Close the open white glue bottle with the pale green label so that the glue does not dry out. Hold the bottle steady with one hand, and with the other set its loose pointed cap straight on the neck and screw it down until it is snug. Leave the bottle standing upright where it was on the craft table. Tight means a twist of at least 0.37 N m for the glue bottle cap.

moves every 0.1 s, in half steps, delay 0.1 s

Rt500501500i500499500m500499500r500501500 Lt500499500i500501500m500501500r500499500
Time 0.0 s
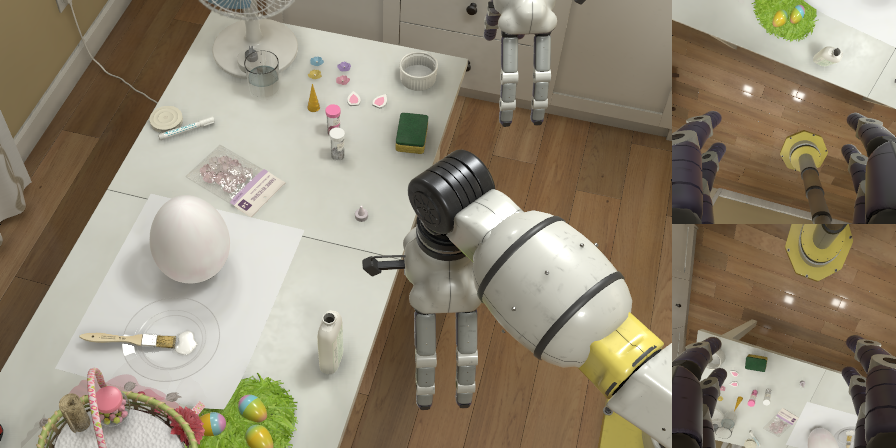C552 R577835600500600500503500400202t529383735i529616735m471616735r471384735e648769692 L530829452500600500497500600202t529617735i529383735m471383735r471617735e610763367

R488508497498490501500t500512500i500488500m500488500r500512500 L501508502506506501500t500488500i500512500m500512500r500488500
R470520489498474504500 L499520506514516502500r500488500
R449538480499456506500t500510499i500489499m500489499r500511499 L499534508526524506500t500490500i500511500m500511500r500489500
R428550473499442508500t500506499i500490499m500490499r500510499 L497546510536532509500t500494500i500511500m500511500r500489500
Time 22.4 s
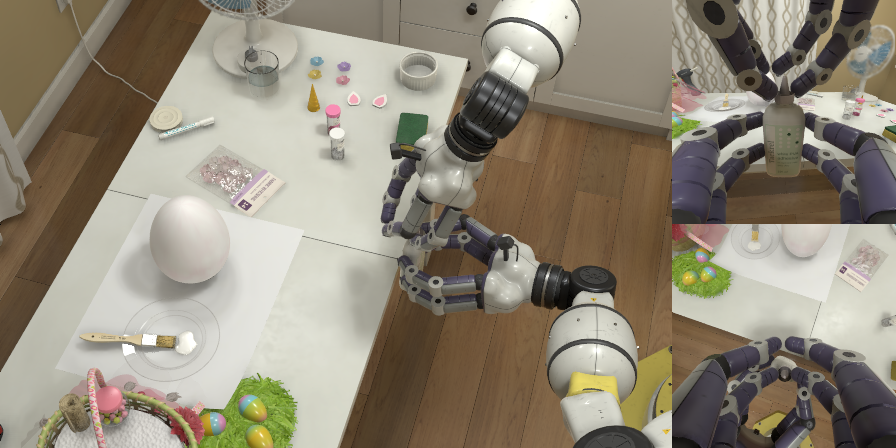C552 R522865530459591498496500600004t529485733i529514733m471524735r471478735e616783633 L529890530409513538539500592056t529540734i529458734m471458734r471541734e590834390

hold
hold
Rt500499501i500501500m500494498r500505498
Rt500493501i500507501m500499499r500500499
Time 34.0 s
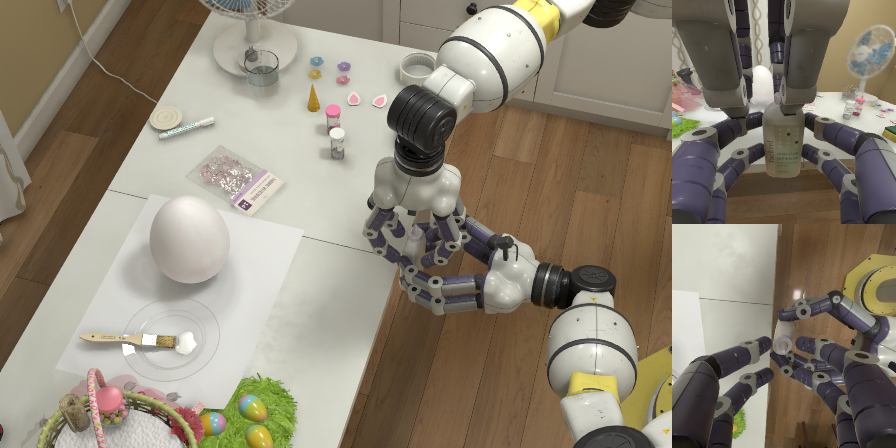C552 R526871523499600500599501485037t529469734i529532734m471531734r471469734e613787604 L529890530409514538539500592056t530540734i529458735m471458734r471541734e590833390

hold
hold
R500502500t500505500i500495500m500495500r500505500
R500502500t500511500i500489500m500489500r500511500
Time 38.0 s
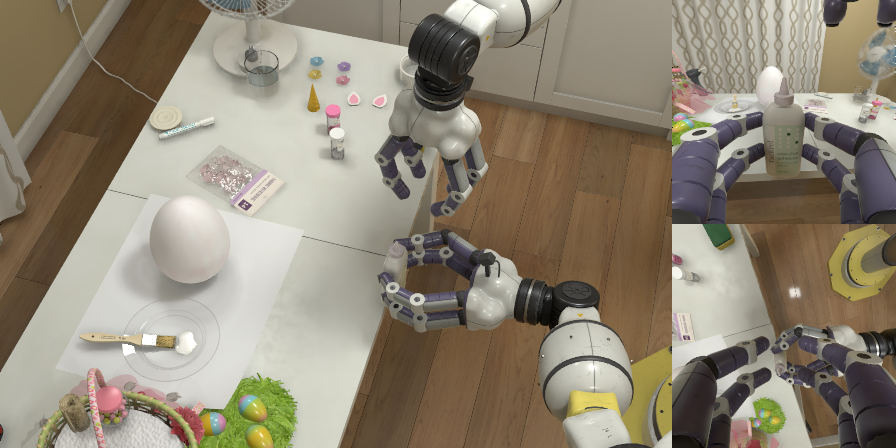C552 R535844540497600500584502445046t529464734i529536735m471535735r471465734e619768626 L516890517408514537537500593056t530540734i529458734m471458734r471541734e595829379

R548496564 L432496426500498500500
R538500549 L432496426500496500500e523476454
R522502526 L434500429e520480463
R507502510 L442502436499496498500e518484470
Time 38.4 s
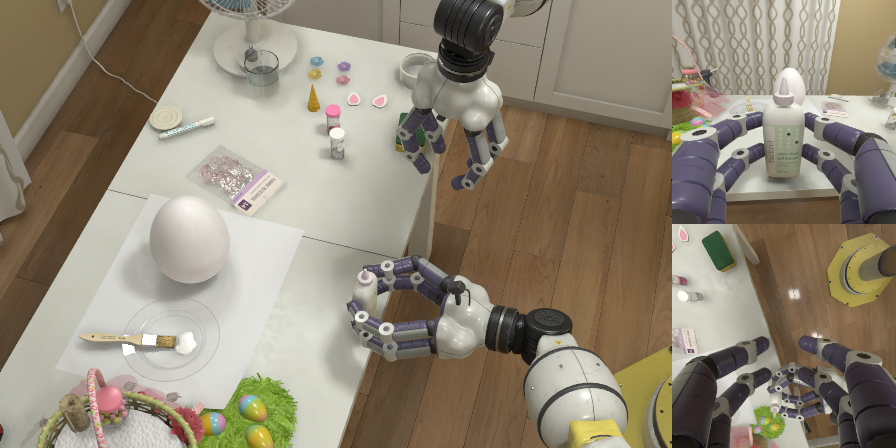C552 R543844551498600499584501445046t529464734i529536735m471535735r471465734e622766641 L501889501407513535536500593056t530540734i529458734m471458734r471541734e600825368

L449506443499496498500e515494477
L458506452498496501500e509496486
L467512465498496501500
L476516473500494500500
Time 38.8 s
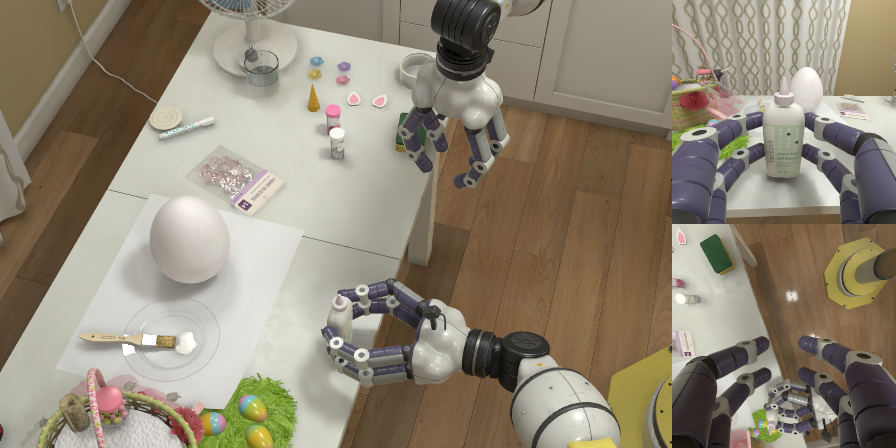C552 R544844551500600499584500445046t529464734i529536735m471535735r471465734e622766640 L491891490407513533534500594056t530540734i529458734m471458734r471541734e603824364

L484518482
L490516490
L496514495
L500512500
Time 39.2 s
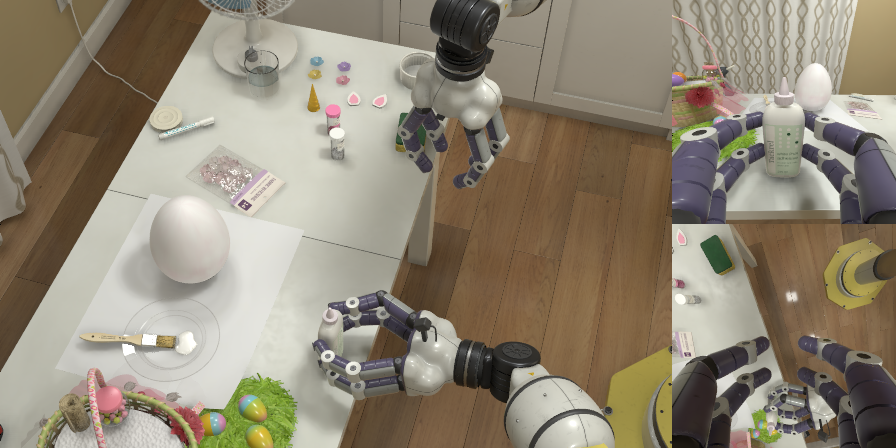C552 R544844551500600500584500445046t529464734i529536735m471535735r471465734e622766640 L489895487406513532532500595056t530540734i529458734m471458734r471541734e603826364

hold
L500502500
hold
hold
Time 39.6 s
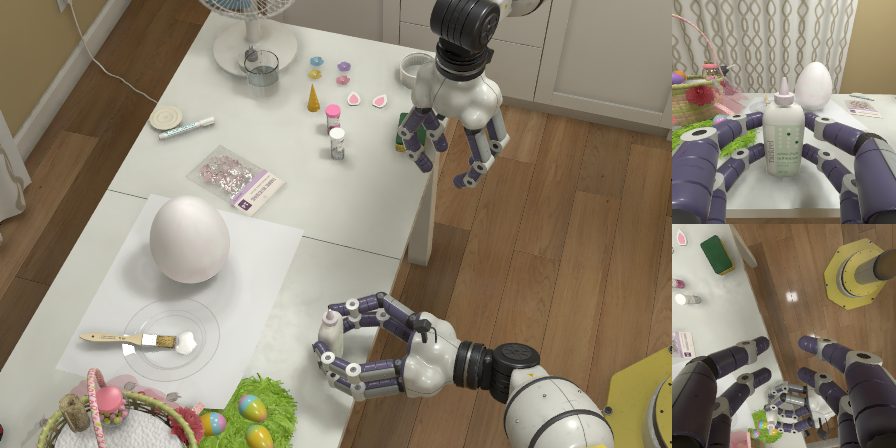C552 R544844551500600500584500445046t529464734i529536735m471535735r471465734e622766640 L489895488406514531532500595056t530540734i529458734m471458734r471541734e603826365

Lt500487496i500521494m500521494r500481495
Lt499500500i500501500m500501500r500499500
Lt500502500i500498500m500498500r500502500
Lt500503500i500496500m500496500r500503500
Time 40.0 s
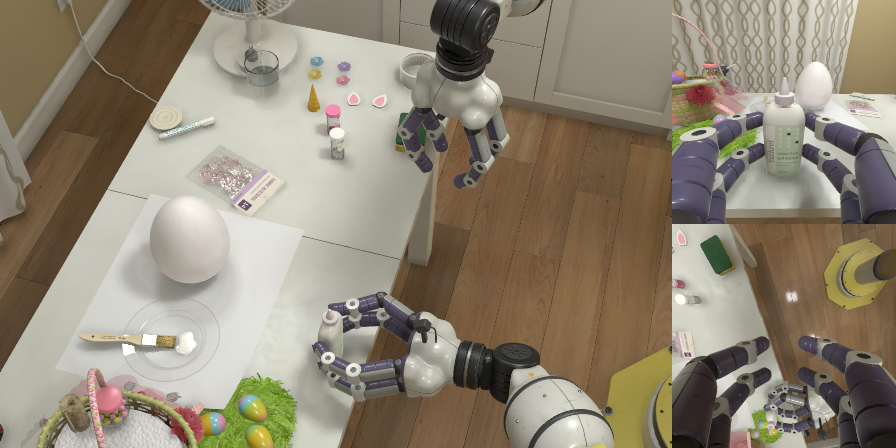C552 R544844551500600500584500445046t529464734i529536735m471535735r471465734e622766640 L489895487406514531532500595061t529543734i529456735m471456734r471543734e603826365

Lt500510500i500490500m500490500r500510500
Lt500516500i500485499m500485500r500516500
Lt500511500i500490499m500490500r500511500
Li500496500m500496500
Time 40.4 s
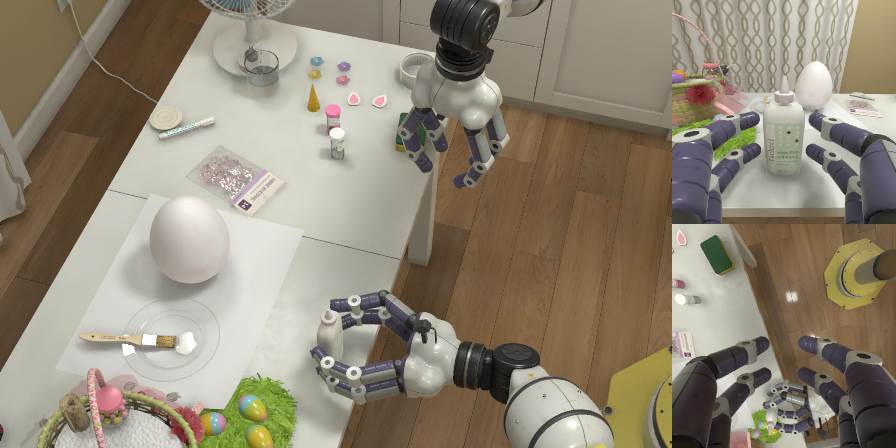C552 R544844551500600500584500445046t529464734i529536735m471535735r471465734e622766640 L489896487406514531532500595088t529557734i529443734m471443734r471556734e603826365

hold
hold
L508500497
L520498493
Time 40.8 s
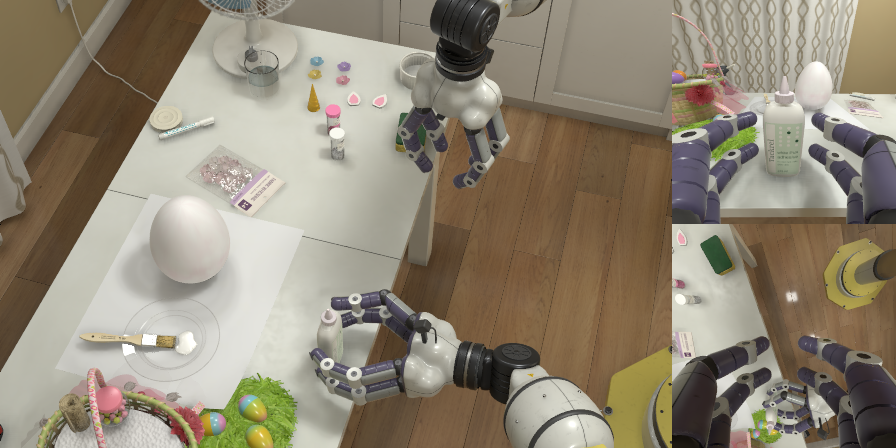C552 R544844551500600500584500445046t529464734i529536735m471535735r471465734e622766640 L489896487406514531532500595088t529557734i529443735m471443734r471557734e603826364

L539492486
L559484479
L571478476
L574474476
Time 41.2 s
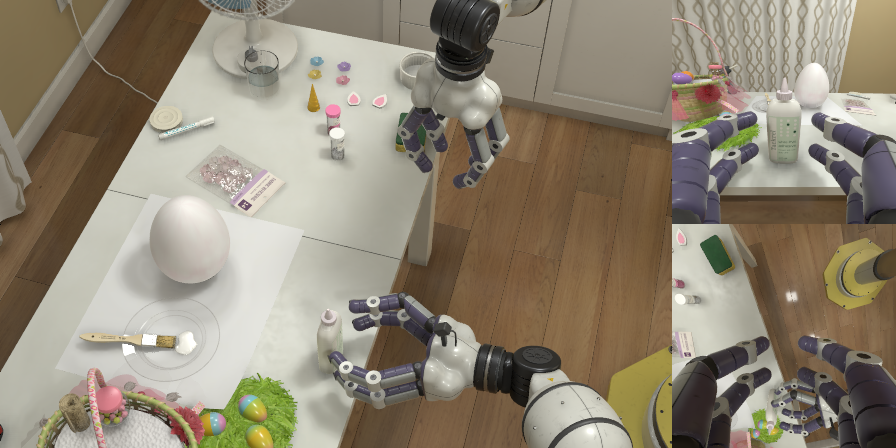C552 R544844551500600499584500445046t529464734i529536735m471535735r471465734e622766640 L501893483406514531532500595088t529557734i529443735m471443734r471557734e609825357

L572470477e530484463
L566464479e530480463
L559462479
L547468483
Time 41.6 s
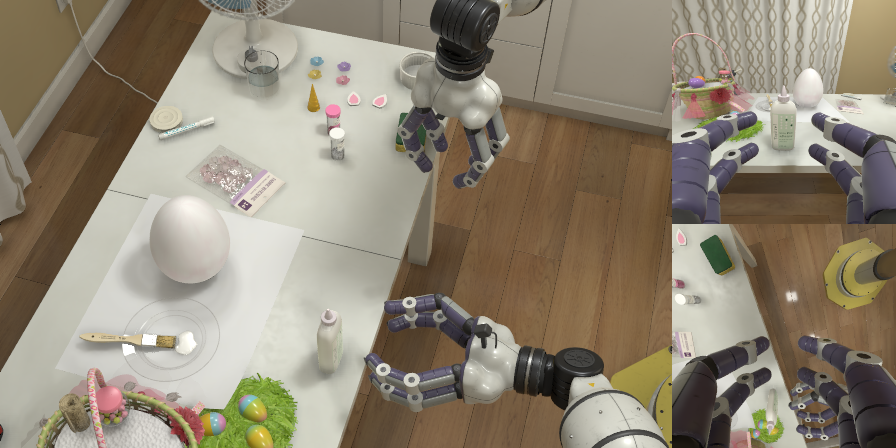C552 R544844551500600499584500445046t529464734i529536735m471535735r471465734e622766640 L516885478406514531532500595088t529557734i529443735m471443734r471557734e616821348

L530478491
L510488497
L500496500
hold
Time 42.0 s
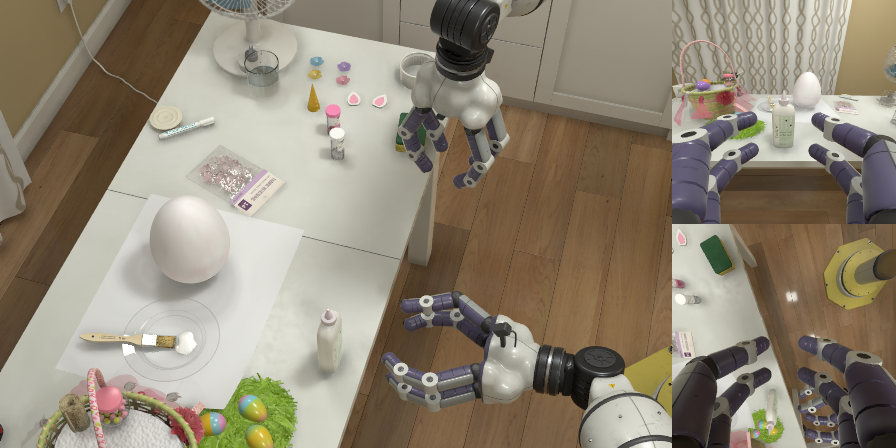C552 R544844551500600499584500445046t529464734i529536735m471535735r471465734e622766640 L520882477406514531532500595088t529557734i529443735m471443734r471557734e619820346

hold
hold
hold
hold
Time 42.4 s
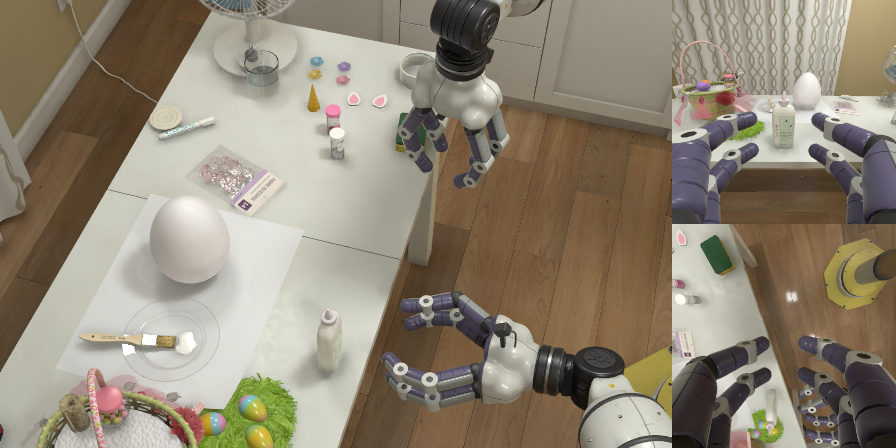C552 R544844551500600500584500445046t529464734i529536735m471535735r471465734e622766640 L520882477406514531532500595088t529557734i529443735m471443734r471557734e619821346

hold
hold
hold
hold
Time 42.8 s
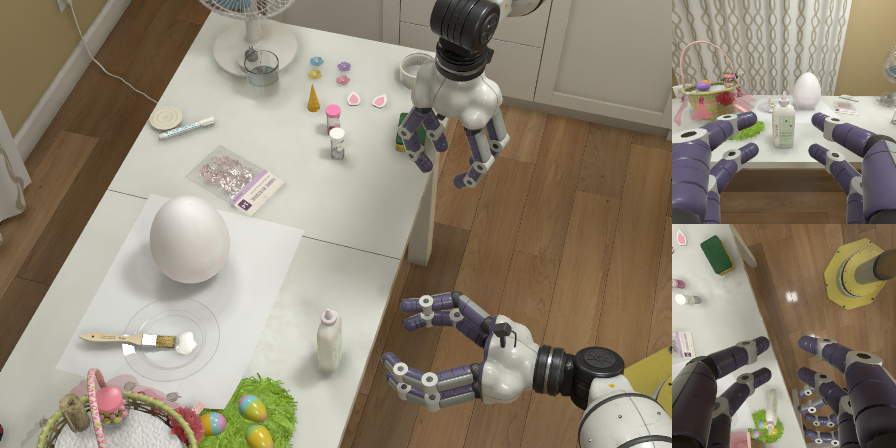C552 R544844551500600500584500445046t529464734i529536735m471535735r471465734e622766640 L520882477406514531532500595088t529557734i529443735m471443734r471557734e619821346

hold
hold
hold
hold
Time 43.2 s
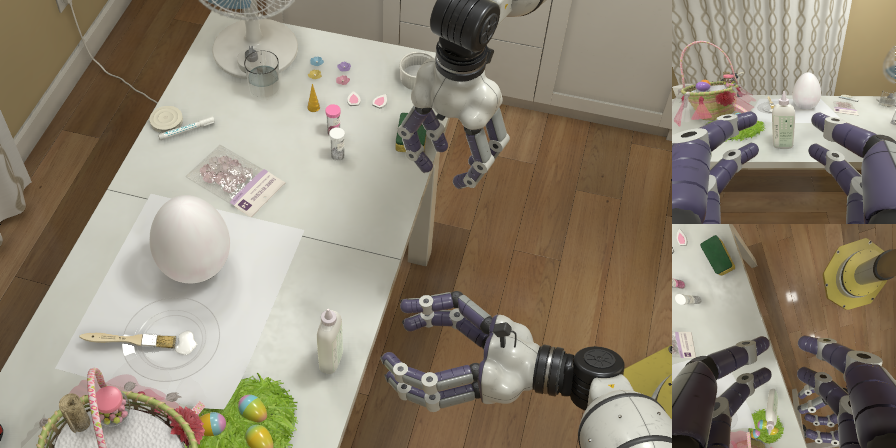C552 R544844551500600500584500445046t529464734i529536735m471535735r471465734e622766640 L520882477406514531532500595088t529557734i529443735m471443734r471557734e619821346

hold
hold
hold
hold
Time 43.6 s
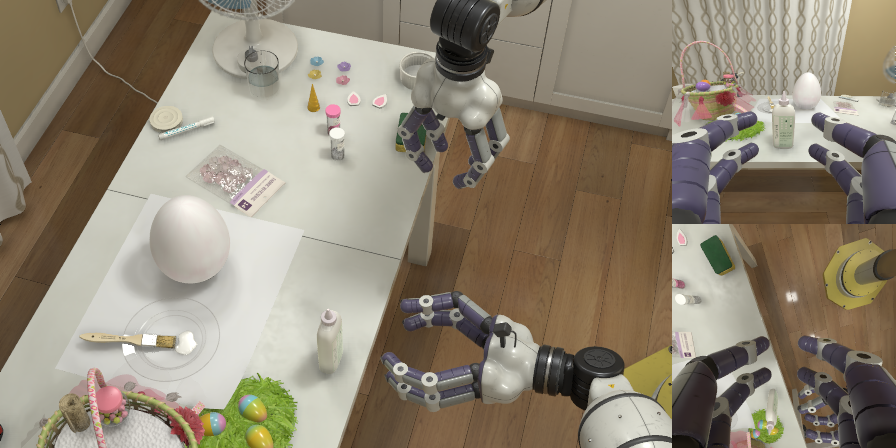C552 R544844551500600500584500445046t529464734i529536735m471535735r471465734e622766640 L520882477406514531532500595088t529557734i529443735m471443734r471557734e619821346

done
